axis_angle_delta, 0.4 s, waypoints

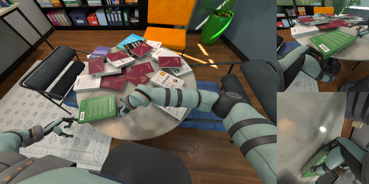R 356 189 786, 43 71 -55, -85 13 -50, 40, tips 13 3 105, 13 75 106, 5 37 62. L 201 378 773, 1 -68 -74, -98 -17 14, 42, tips 13 -3 104, 13 -78 105, 5 -36 62. Base. Head 13 46. Camera 184 20 1265, 50 16 -85, 22 -97 -5

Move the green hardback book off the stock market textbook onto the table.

right position: 0.4 -0.8 0.2; rotation: 0.86 0.40 -0.32 0.4; gripper: 4.3; thumb: 0.0 0.0 0.0; index: -0.3 0.6 -0.2; middle: 0.0 0.1 0.0
left position: -0.5 0.7 0.2; rotation: -0.24 -0.37 -0.90 0.7; gripper: 4.3; thumb: 0.0 0.0 0.0; index: 0.3 -0.2 0.0; middle: 0.0 0.0 0.1
base: 0.0 0.0 0.0
